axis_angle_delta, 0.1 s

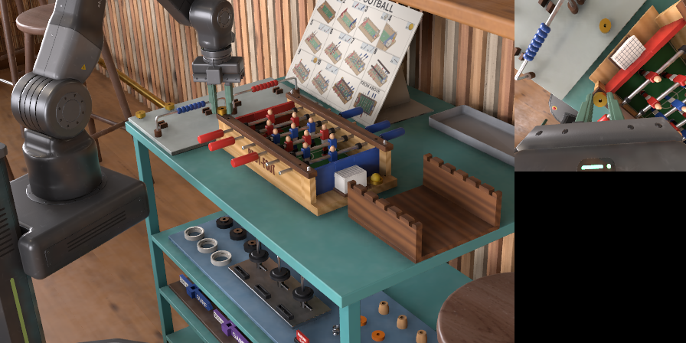R 484 -56 110, 1 0 -100, 47 -88 0, 25. Base. Camera -849 -1341 897, 66 59 -46, 64 -77 -7

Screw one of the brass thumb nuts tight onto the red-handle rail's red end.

position: 0.0 0.0 0.0; rotation: 0.02 0.00 -1.00 26.1; gripper: 0.0
base: 0.0 0.0 0.0
